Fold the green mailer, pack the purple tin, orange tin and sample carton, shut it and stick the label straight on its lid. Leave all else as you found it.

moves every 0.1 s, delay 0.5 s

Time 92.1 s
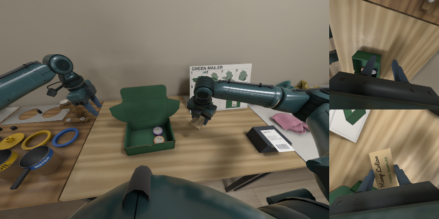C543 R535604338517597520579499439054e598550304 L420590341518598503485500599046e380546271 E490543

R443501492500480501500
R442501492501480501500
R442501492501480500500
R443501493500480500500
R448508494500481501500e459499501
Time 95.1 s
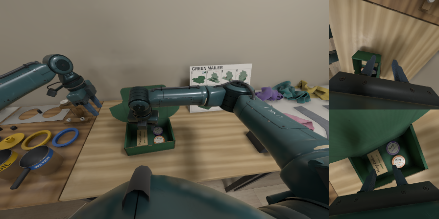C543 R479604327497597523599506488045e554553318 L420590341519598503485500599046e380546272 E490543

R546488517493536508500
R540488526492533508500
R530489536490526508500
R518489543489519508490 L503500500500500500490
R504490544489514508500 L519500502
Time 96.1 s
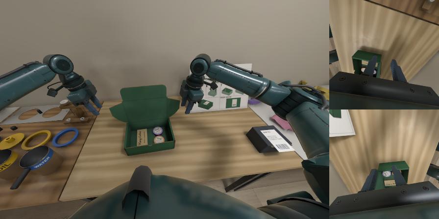C543 R522591347486599502523505403037e593553306 L421590341519598503485500599036e380546272 E490543

R497500500
hold
L500500500
hold
R500500500500500500465 L500500500500499500465
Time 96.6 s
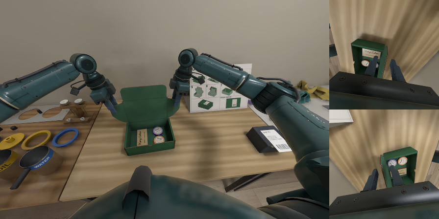C543 R509589354481598496515499401035e580552313 L440590343518598503485500599036e389547280 E490543

hold
L500500500500500500500
hold
hold
hold
R500500499500502500500 L500500499500498500500
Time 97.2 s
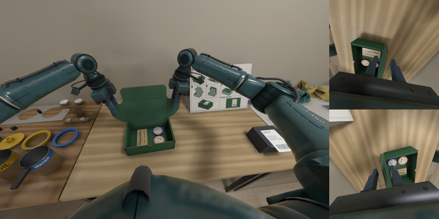C543 R509589354481598497515499401030e580552313 L440590343519598503485500599034e389547280 E490543

R500500497500510500500 L501501497500490500500
R501500494500519500500 L502501495500480500500
R500500491501528500500 L504501492501471500500e491497492
R499500489502535501500 L505501489502465500500e490499490
R497500487502539501500 L507502488502461500500e492499492
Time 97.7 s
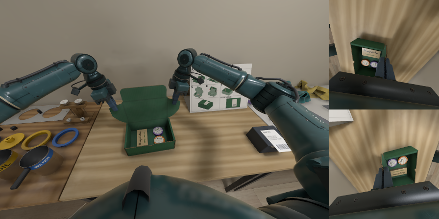C543 R509589354481598497515499401002e580552313 L440590343519598503484500599002e389547280 E490543

R495501487502540502500 L508502489502459499500
R493501486502541502500 L510502489503459499500
R492502487503540503500 L511503490504460498500
R491502487504539504500 L512503491505460497500
R490503487505538505500 L512504491507461497500
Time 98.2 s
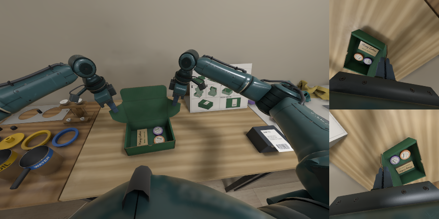C543 R509589350481598506477501403002e584553311 L441590340516598511448498585002e385547277 E490543

R490505488507536506500e490506503 L512505491509463496500
R491506487510533508500 L512506491512467496500
R493508486513528509500 L511508490515472496500
R495510485516522509500 L509510488518478496500
R498513484519512507500 L506513485520487498500
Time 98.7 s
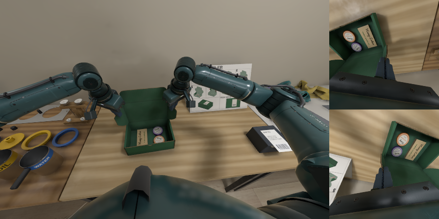C543 R506590344487596524418504443002e583555311 L446590334504596527404496529002e384548276 E490543

R501516484521504505500 L504515484522495501500e498516494
R502519484523500504500 L503518485524500503500e498519492
R503521485524499503500 L502519486524502504500e501523492
R503522487525498502500 L502521488524502505500e504526493
R503523489525498502500 L501521490524502505500e507526494
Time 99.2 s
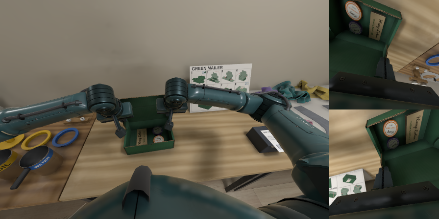C543 R502593337494587549400496495002e579561311 L452594329490587548404503474002e387553278 E490543

R502523492523498502500 L501520492523501505500e509526495
R502521494520498501500 L501518494520501504500e509523496
R501513496512499500500 L501510497512501502500
R501506498504500500520 L501503499505501501520
R500502500
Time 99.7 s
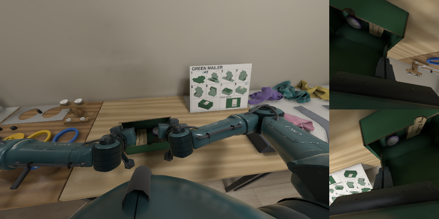C543 R503602329490557582401490494002e581571307 L453603321484557580404509474002e388564275 E490543

hold
hold
hold
hold
R502499499499497499500 L498500498499502501500
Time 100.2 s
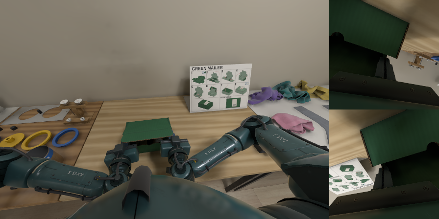C543 R503610326487530594401490489002e579578304 L454611318483531594403510479007e391574273 E490543

R512499492496485493500e530476499 L491499489494515505500
R521499486493473487500e557454493 L484499480489529510500
R522500492490469488500e566442483 L481500486486532509500
R519502504487472490500e561441475 L481502499484530506500
R517503511485474492512e551445469 L481503507483527505500
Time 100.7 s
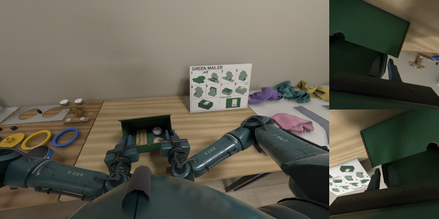C543 R503610326487531594401490489022e579578304 L454611318483531594403510480022e391574273 E490543

R513500510485479495500e536458471 L483499510484524507500e482460466
R508497506486486499500e523473478 L489494511486521510500e494467484
R504496503486490501500e513480486 L493491513488520513500e503463505
R504496503485492502500e507477492 L493491514488519515500e510454518
R503495502486494503500 L494491513490517514500e518450524
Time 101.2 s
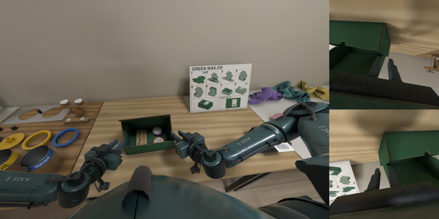C543 R513610324455550574416502446022e608551294 L445611314521551583403498526022e368546251 E490543

R502495501488496503500 L495491511492514513500e522453524
R501496500489498503500 L496491511493512513500e522461521
R500497500490499503500 L497491511493511513500e521470519
R500497499490499503500 L497491510493511512500e519478516
R501497500490499502500e492479505 L497490510493512512500e515485513
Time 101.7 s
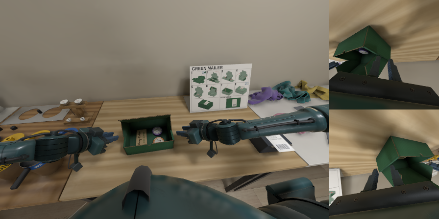C543 R517609327441566546430487430034e615538287 L440607321534574558421490560022e370525253 E490543

R502497501490499502500 L498491510493512512500e511494512
R501497501490499503500 L500493509494511511500e509500513
R500496500491499503500e501499499 L501494508494510510500e508502513
R500497500492500502500e505507497 L501495508494510510500e508504513
R501497499491499502500e506511496 L501495508495510510500e509505514
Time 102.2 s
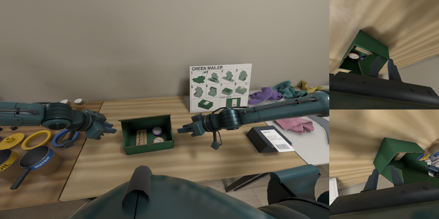C543 R517607327436570532434471431034e613529289 L438603326528586543437482576022e379511261 E490543

R500497499491499503500 L501495508495510510500e510504514
R500496499491499503500 L500494508495509510500e511504514
R500496499491499503500 L500494508495510510540e512505515
R500494499486498504500e504519498 L508495514495520511540e519505521
R500492497476497506500e500522503 L520497523495537513540e531507531
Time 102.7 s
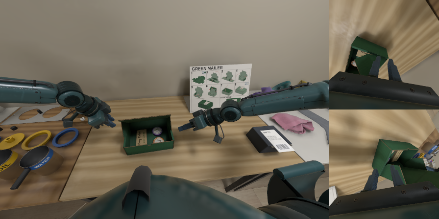C543 R518605328433571520436457436034e612526289 L438599331517595528457481589022e384511268 E490543

R499488496470500510500e499522504 L534504526496548512540e538512535
R496483495469505513500e500520501 L544511525497552509540e541516534
R494483492470508513500e502522497 L548517521498552506540e541520530
R493483491470510513500e503523494 L550517521498551505540e543523527
R492485490470510513500e504524492 L550518521498551505500e546525524
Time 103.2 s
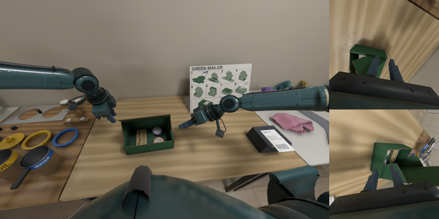C543 R518602327428569501441439447034e615536288 L440595338502599516490485598037e395514280 E490543

R492485490470510513500e504523491 L550518521499551505500e547527520
R492485490472510512500e504522490 L541524515502542505500e539524514
R492486492474509511500e504523488 L527531506506527504500e523517507
R492487492476508511500e503529485 L515533500510516504500
R492488491476508511500e503532481 L507524499514508503500
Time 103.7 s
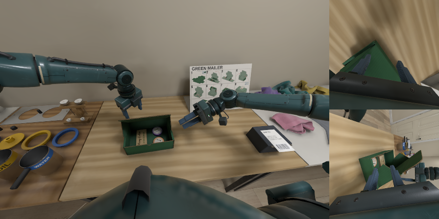C543 R515595324414547478454412490034e615545287 L461601349499599510568493573078e413522293 E490543

R493488491477508510500e502533478 L502513499516502503500
R495490494482506508500e501525482 L499505500518500502500
Re500513491 L499503500518500502500e499490498
L500502499514500501500e496498499
L499502499507499501500
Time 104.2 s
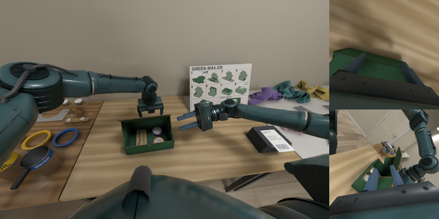C543 R511587319404515478477412542034e617557281 L479615354497599517598500518100e430533299 E490543

L499502500503499500500e495506500
Le496505500
hold
hold
R490505493504500501500e496511498 L499502501500500500500
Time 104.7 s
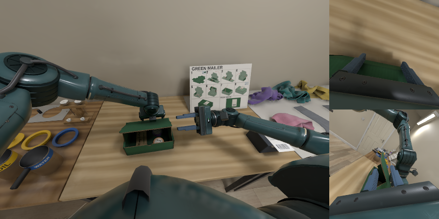C543 R509584317401500485490424564034e618567274 L480617354493589546599500515100e429528298 E490543

R480510488507501501500e492522496 L499502502
R473508489506501501500e487527498
R473503493502500500466e485524502
R482500497e489515503
R493500499500500500500
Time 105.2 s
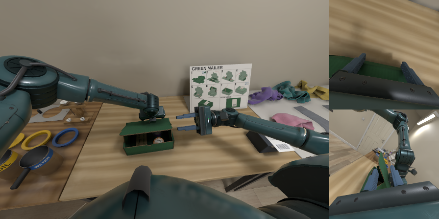C543 R509584317401500485490423564034e617567275 L480617355493588547599500516100e428529298 E490543

hold
hold
hold
R500501500502500500500
R500504498510500501500e498508493
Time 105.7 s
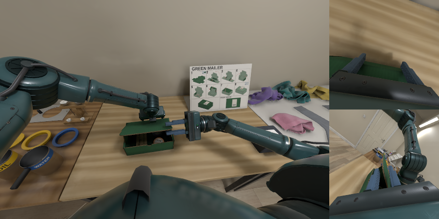C543 R498586312401500485492419558016e612579274 L480618355493588546599500516100e429530298 E490543

R501508496521500503500e496515488
R501513495533500505500e494518486
R501517495542500507500e493519486
R500520498547500507500
R499520501549500507500
